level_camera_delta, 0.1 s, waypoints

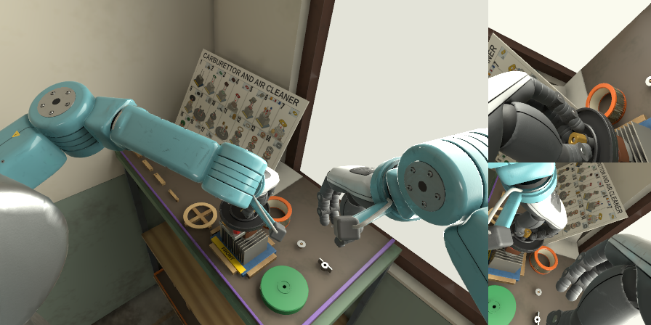R 147 355 282, 0 100 0, -16 0 99, 22, tips 15 28 125, 24 65 125, 7 66 126. L 33 455 407, -17 97 17, -54 5 -84, 13, tips 17 -33 124, 23 -61 125, 6 -61 125. Base. Camera 620, 2 64 77, 100 -4 0

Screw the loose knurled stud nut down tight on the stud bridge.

R500500501500500500501t500500500i500500500m500501500 L498500500500528500487t500483494i499508498m499509497 B500500500
